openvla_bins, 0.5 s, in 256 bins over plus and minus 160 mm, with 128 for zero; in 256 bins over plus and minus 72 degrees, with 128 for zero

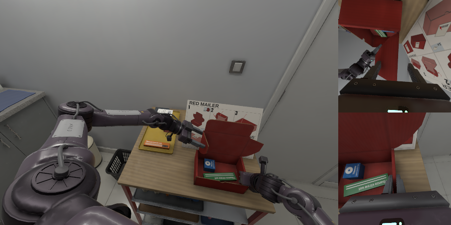R 364 299 662, 11 21 97, 99 11 -13, 9. L 166 135 696, 89 43 14, 17 -61 78, 75. Base. Head 40 38. Camera 1570, 0 -79 -62

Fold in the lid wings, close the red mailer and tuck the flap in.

128 128 128 128 128 128 14 145 130 126 128 128 128 82 128 128 128 128 128
